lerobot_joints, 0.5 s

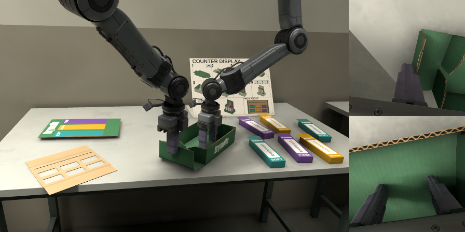R joints -15 9 -60 83 23 -66 -146, 125 1 15, 0 0 -100, 10 -100 0, 69. L joints 18 55 -96 111 -20 -52 -65, 110 229 71, 0 -2 -100, 9 -100 2, 0. Torso joints 678. Base. Camera -410 855 481, 60 -72 -34, -76 -65 3
{"right_j1.pos": -15.4, "right_j2.pos": 8.8, "right_j3.pos": -60.2, "right_j4.pos": 82.9, "right_j5.pos": 22.6, "right_j6.pos": -66.0, "right_j7.pos": -146.1, "right_grip.pos": 74, "left_j1.pos": 17.8, "left_j2.pos": 55.3, "left_j3.pos": -96.5, "left_j4.pos": 110.8, "left_j5.pos": -19.8, "left_j6.pos": -51.6, "left_j7.pos": -65.0, "left_grip.pos": 0, "t1.pos": 678.4, "forward.pos": 0.0, "left.pos": 0.0, "turn_left.pos": 0.0}

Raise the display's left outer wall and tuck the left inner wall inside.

{"right_j1.pos": -15.3, "right_j2.pos": 8.5, "right_j3.pos": -59.9, "right_j4.pos": 81.7, "right_j5.pos": 22.2, "right_j6.pos": -65.2, "right_j7.pos": -146.0, "right_grip.pos": 74, "left_j1.pos": 15.5, "left_j2.pos": 61.3, "left_j3.pos": -100.3, "left_j4.pos": 112.3, "left_j5.pos": 0.7, "left_j6.pos": -33.4, "left_j7.pos": -80.3, "left_grip.pos": 54, "t1.pos": 677.8, "forward.pos": 0.1, "left.pos": 0.0, "turn_left.pos": 0.0}
